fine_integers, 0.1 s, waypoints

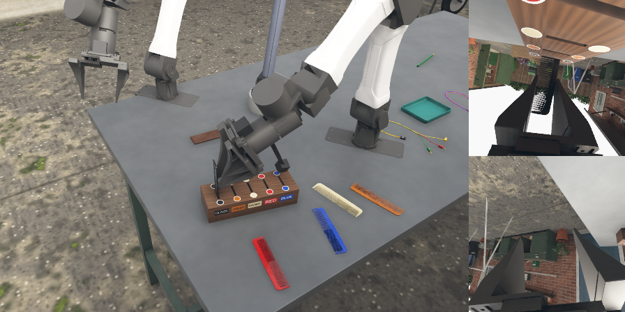R 317 -323 132, 60 14 -79, -48 85 -21, 75. L 425 50 84, 54 -66 -52, 77 64 -2, 27. Camera 942 286 612, -72 -29 -63, -38 92 1
31729,-32267,13170,-7147,23715,-533,7500,42510,4965,8361,9072,19643,-5354,2737

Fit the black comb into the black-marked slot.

31726,-32254,13158,-7154,23717,-530,7500,42451,4911,8180,9105,19675,-5406,5051
